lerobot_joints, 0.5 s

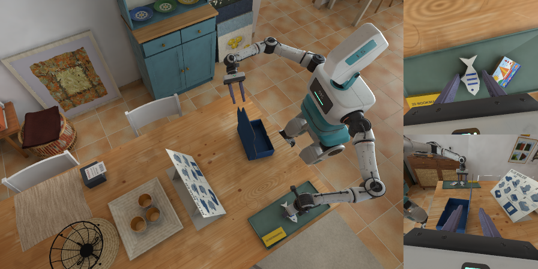R joints 94 46 -91 65 -27 75 -78, 565 -144 276, -1 89 -46, 100 0 -3, 50. L joints 67 75 -78 84 85 -80 -68, 437 508 20, 0 0 -100, -97 -23 0, 68. Torso joints 306. Base. Camera 976 694 1429, -10 -49 -86, -97 22 -1
{"right_j1.pos": 93.5, "right_j2.pos": 46.2, "right_j3.pos": -91.5, "right_j4.pos": 65.0, "right_j5.pos": -27.3, "right_j6.pos": 75.1, "right_j7.pos": -78.0, "right_grip.pos": 39, "left_j1.pos": 66.8, "left_j2.pos": 75.0, "left_j3.pos": -77.5, "left_j4.pos": 84.5, "left_j5.pos": 84.9, "left_j6.pos": -79.5, "left_j7.pos": -67.5, "left_grip.pos": 53, "t1.pos": 306.3, "forward.pos": 0.0, "left.pos": 0.0, "turn_left.pos": 0.0}

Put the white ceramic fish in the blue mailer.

{"right_j1.pos": 93.5, "right_j2.pos": 46.2, "right_j3.pos": -91.5, "right_j4.pos": 65.0, "right_j5.pos": -27.3, "right_j6.pos": 75.1, "right_j7.pos": -78.0, "right_grip.pos": 39, "left_j1.pos": 66.8, "left_j2.pos": 75.0, "left_j3.pos": -77.5, "left_j4.pos": 84.5, "left_j5.pos": 84.9, "left_j6.pos": -79.5, "left_j7.pos": -67.5, "left_grip.pos": 47, "t1.pos": 306.3, "forward.pos": -0.1, "left.pos": -0.1, "turn_left.pos": 0.0}
